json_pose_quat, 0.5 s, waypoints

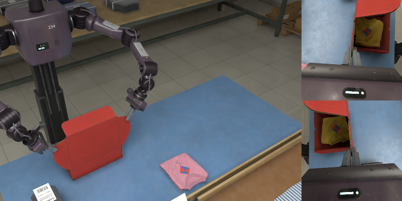R 586 -197 262, 3 61 -79, 100 -5 0, 3. L 589 201 263, 3 -61 -79, -100 -5 0, 3. Base. Camera 1748 -429 1350, -67 45 -60, 56 83 -1
{"right": {"position": [0.586, -0.197, 0.262], "rotation": [0.225, -0.686, -0.650, -0.235], "gripper": 0.003}, "left": {"position": [0.589, 0.201, 0.263], "rotation": [0.222, 0.686, -0.653, 0.234], "gripper": 0.003}, "base": [0.000, 0.000, 0.000]}

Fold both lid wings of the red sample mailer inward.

{"right": {"position": [0.572, -0.195, 0.262], "rotation": [0.197, -0.756, -0.568, -0.259], "gripper": 0.004}, "left": {"position": [0.573, 0.198, 0.263], "rotation": [0.196, 0.756, -0.569, 0.260], "gripper": 0.004}}
